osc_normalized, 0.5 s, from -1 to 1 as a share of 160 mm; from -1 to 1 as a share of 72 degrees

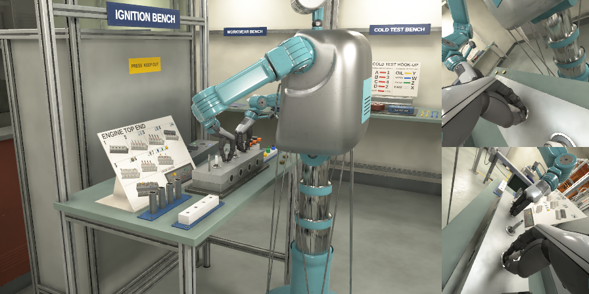R 366 -109 106, 0 -1 -100, 37 93 -1, 11, tips 15 32 124, 24 58 126, 7 58 125. L 363 63 107, 0 0 -100, 39 92 0, 9, tips 15 -34 125, 24 -57 126, 6 -59 126. Base. Camera -393 1513 572, 46 -85 -25, -88 -48 0

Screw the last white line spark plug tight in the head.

[0.000, 0.000, 0.000, 0.000, 0.000, 0.000, 1.00, 0.006, 0.043, -0.010, -0.010, -0.027, -0.007, -0.006, -0.028, -0.009, 0.000, 0.000, 0.000, 0.000, 0.000, 0.000, 1.00, 0.007, -0.081, -0.037, -0.009, 0.035, -0.015, -0.006, 0.039, -0.022, 0.000, 0.000, 0.000]
